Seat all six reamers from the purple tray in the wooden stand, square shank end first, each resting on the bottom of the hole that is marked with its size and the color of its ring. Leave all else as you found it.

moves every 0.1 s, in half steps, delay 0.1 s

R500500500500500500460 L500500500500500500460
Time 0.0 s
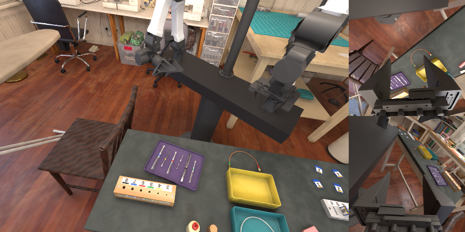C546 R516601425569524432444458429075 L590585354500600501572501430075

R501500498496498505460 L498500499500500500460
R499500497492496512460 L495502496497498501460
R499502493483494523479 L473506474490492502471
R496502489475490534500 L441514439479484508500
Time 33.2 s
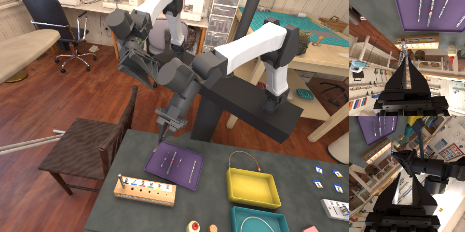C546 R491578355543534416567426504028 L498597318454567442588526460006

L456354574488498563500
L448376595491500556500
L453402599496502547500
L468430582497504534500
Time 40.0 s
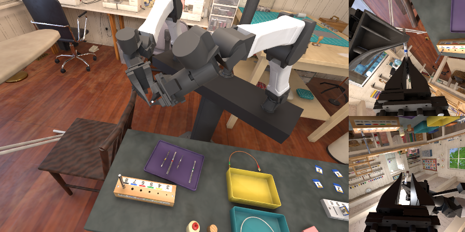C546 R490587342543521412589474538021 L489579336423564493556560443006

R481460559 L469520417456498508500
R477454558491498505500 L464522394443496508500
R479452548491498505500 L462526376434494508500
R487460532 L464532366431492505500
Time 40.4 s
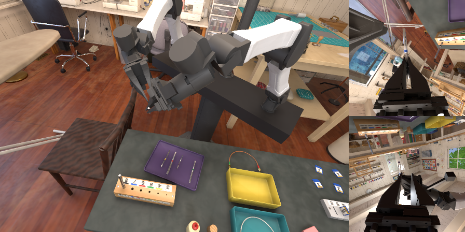C546 R487585349543521412589473537021 L486582327422560481555550433006

R496472518494498504500 L468540363430492502500
L473546361430492498500
L478548361432490494500
L483548363433490492500
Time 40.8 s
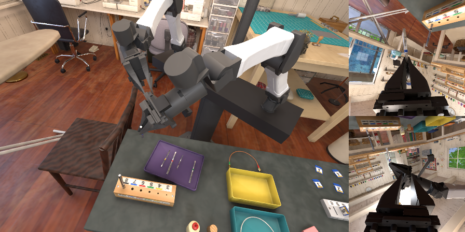C546 R486584351543521412589474538021 L482589311424554463557529423006

L485548369437488492500
L490548382444490491500
L492550401456490490500
L492554423469492490500
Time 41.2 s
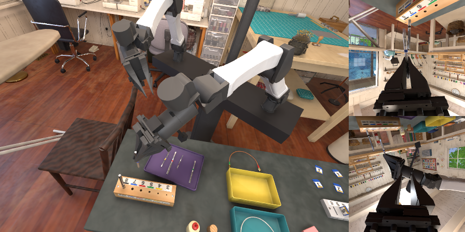C546 R486584351543521412589474538021 L481599297429548449561507421006

L490560442483494490500
L487554458493496492500
L485544466497498496500
L491532476
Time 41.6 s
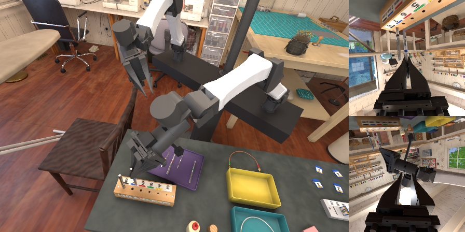C546 R486584351543521412589474538021 L479606291431547445563500422006

L498522481499498497500
L501516485
hold
hold
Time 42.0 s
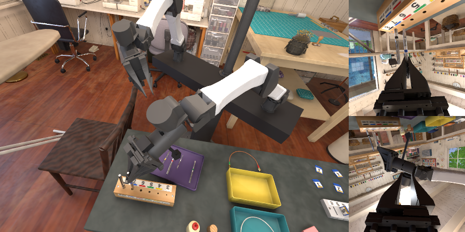C546 R486584351543521412589474538021 L478606290431546444563500422006

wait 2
L501506498500502500500
L496494505501506503500
L496490505
L496490503501504503500
L498492499499502502500
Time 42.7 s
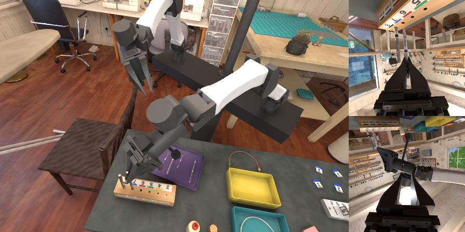C546 R486584351543521412589474538021 L477605290430546445562501421006

L499492497499500502500
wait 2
L500478496494502504500
L501476494491502505500
L502512496495502502500
L505550498500500496500
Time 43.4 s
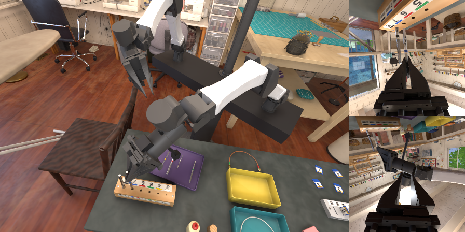C546 R486584351543521412589474538021 L477607290430546446561500421006

L504548497502500496500
L504548497
L504550497
L504552497
L505556498501502494500
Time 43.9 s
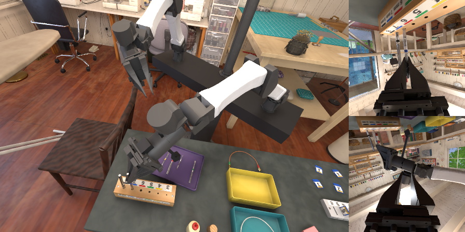C546 R486584351543521412589474538021 L477609290430546446561500421006

L505550498499502493500
L505516498497502496500
L505484498496502500500
L507476499
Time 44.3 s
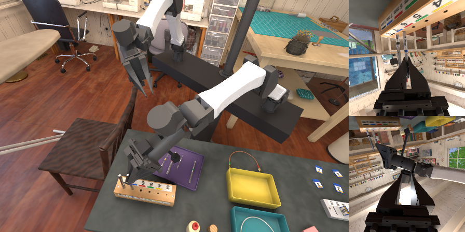C546 R486584351543521412589474538021 L477610290430546446561500421006

L507476499496500503500
hold
L507472499
hold
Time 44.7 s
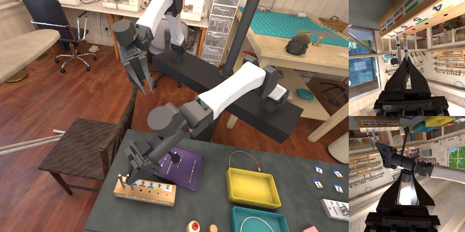C546 R486584351543521412589474538021 L477611290429545446561500421006

hold
L500464496493500510500
L495466496490500515500
L497506496492500512500
L501546498498500504500
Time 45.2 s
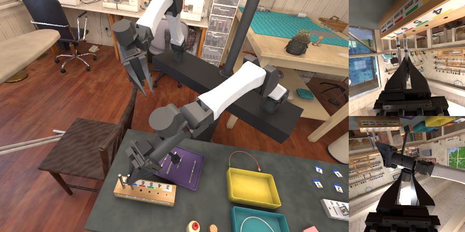C546 R486584351543521412589474538021 L477612291428543445561500421006

L503554499500500500500
L504552500501500498500
L505556503502500496500
L505558503
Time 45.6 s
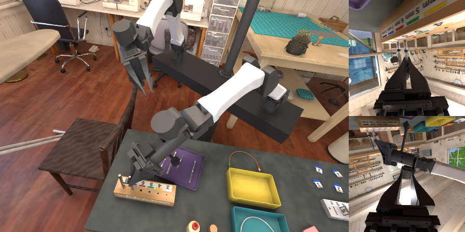C546 R486584351543521412589474538021 L477615291428542445561500421006

L506556501503500495500
L508552502
hold
hold
L508548502503500493510
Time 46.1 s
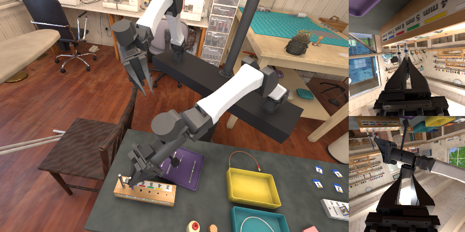C546 R486584351543521412589474538021 L477616291428542445561500421006

L508548502503500493509
hold
hold
R503484508497498501507
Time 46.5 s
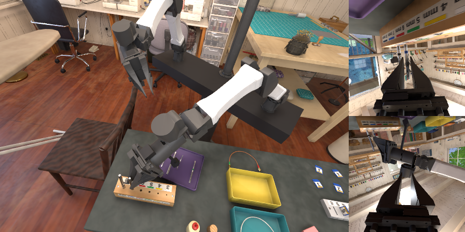C546 R486584351543521412589474538021 L477617291428542445561500421015

R511490505504498491500 L508540502504500495500
R521498503515498478500 L511530505
R532506502525498466500 L522494519506494501500
R538510498534498456500 L539462539510490502500
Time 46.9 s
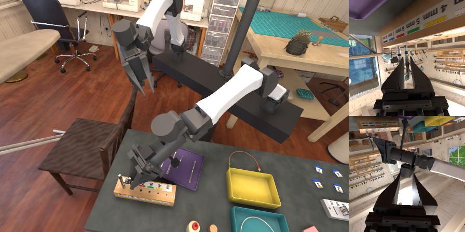C546 R487584351544521413588468536028 L478618291428543445561500421015

R540506495537500449500 L561460553520482496500
R543508494542500445500 L567450554525476494500
R545510495545500442500 L563456554529472490500
R543504494545500444500 L559490557537468482504
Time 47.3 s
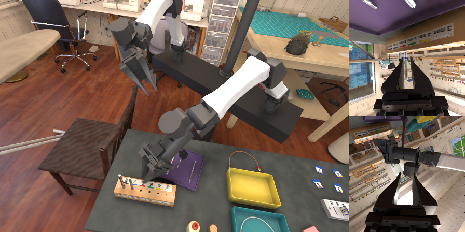C546 R491582349548524415580448530028 L487617298434552445567506426015

R537496493539500450500 L565548560542466471500
R533492491532500456500 L572592563545466462500
R527492491522498468500 L573588561543464461500
R520498490513498482500 L566570556538462463500
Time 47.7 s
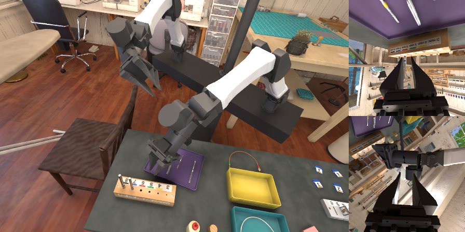C546 R494579348551525418569431522028 L494622305449568448577509437019

R515504492 L567556554535460464500
L571546556533458463500
R511512496505496494500 L575536556530458461500
R509514495 L576528554527458462500
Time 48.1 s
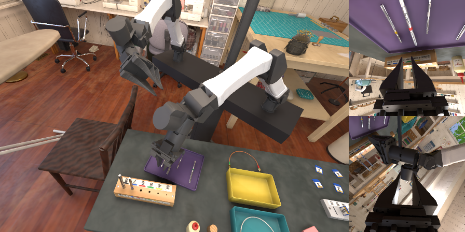C546 R495578347552524418567429521028 L501625311466581451587507451019

L570522549521462466500
L558516541516468470500
L535514528509478480500
L512510517505486489500
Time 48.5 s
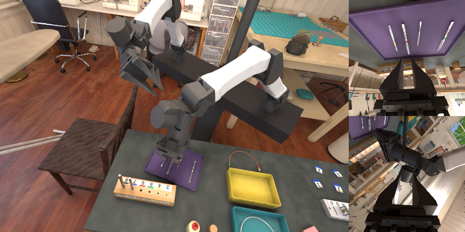C546 R495579347552525418566428521028 L508625316483587454594500465019

hold
hold
L500516504
hold
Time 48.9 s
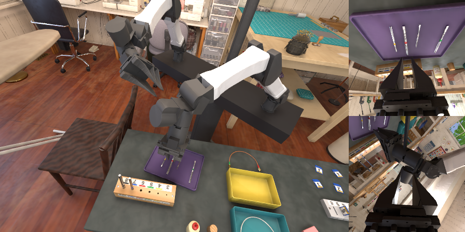C546 R495578347552525418566428521028 L508624316484588455595500468019

hold
L493528492500502500500
L489540481501504503500
L495560482502504501500
L503576488504504497500
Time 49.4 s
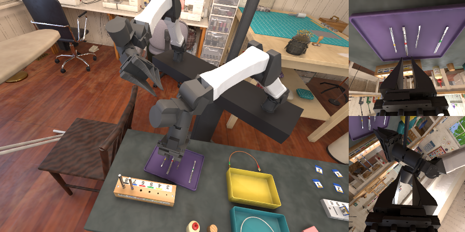C546 R495578347552525418566428521028 L508626316484588454595500467019

L511578492505502494500
L516574494
L513566495
L510552498
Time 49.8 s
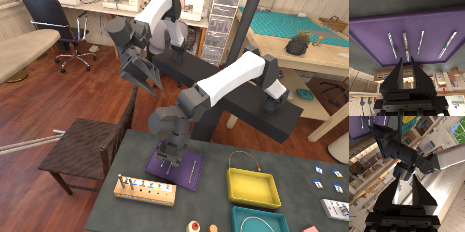C546 R495578347552525418566428521028 L508632314485588455594500467019

L502524496501500498500
L496506494499500502500
L495502496
hold
L495502496
hold
L496502494499500502481
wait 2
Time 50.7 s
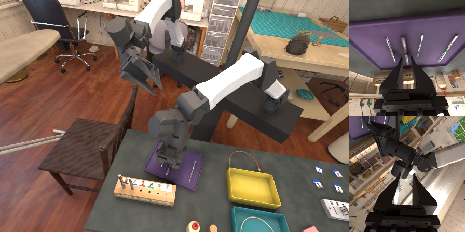C546 R495578347552525418566428521028 L508633314485588455594499467005

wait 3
L498460504498498504500
L498420513496498505500
L490386517492498512500
L479350517487498518500
L457320517479500534500
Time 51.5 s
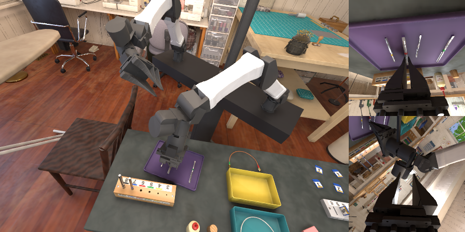C546 R495578347552525418566428521028 L509629316485588455594499467005

L439306522474502545500
L433304524471504552500
L432312521470504554500
L436324518471502557500
